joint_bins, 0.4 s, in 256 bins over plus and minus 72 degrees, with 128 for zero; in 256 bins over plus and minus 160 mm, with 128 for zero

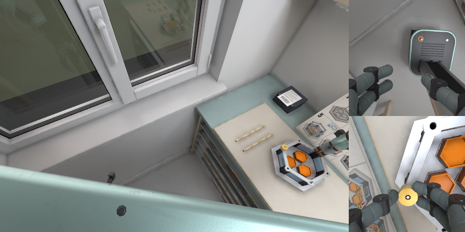R joints 31 40 36 34 -77 -145, 467 -621 101, 0 -1 -100, -39 92 0, 20, tips 0 -20 145, 12 15 146, -12 20 147. L joints -55 1 136 1 -81 91, 131 240 107, 0 0 -100, 0 -100 0, 38, tips 0 28 146, 12 -27 147, -12 -27 147. Torso joints 930. Base. Camera 118 9 826, 51 8 -86, 15 -99 0

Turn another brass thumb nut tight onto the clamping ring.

127 129 130 130 128 211 5 128 132 127 128 124 127 128 125 128 128 128 128 128 128 128 78 128 128 128 128 128 128 128 128 128 128 128 128 128
